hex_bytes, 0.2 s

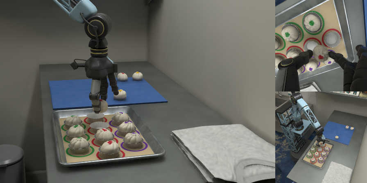R -122 431 1219, 2 100 3, 18 -3 98, 47, tips 0 -37 176, 30 110 168, 0 33 178, -30 116 165. Base. Camera 523, 1 30 95, 100 -3 0

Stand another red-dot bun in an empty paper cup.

7BC6C28C28148087DFC9F800800800800800800800800800800800800800800800
